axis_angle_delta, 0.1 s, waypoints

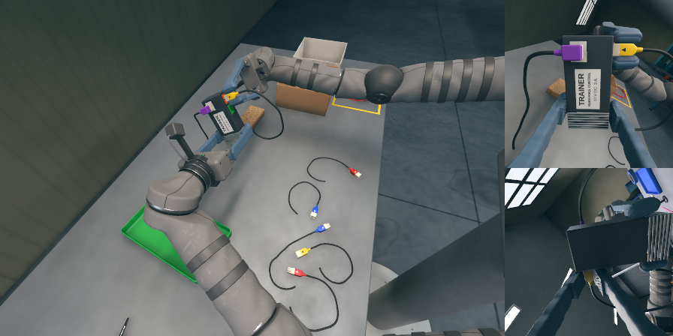R 661 66 303, -22 95 24, -53 9 -85, 13. L 653 92 211, 16 -96 -21, -91 -22 34, 60. Camera 387 438 613, 34 -53 -78, -86 -50 -3

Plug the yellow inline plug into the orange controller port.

right position: -0.1 0.0 0.2; rotation: -0.68 -0.04 -0.73 0.5; gripper: 0.0
left position: 0.1 0.1 -0.2; rotation: -0.10 0.98 0.20 6.6; gripper: 5.0
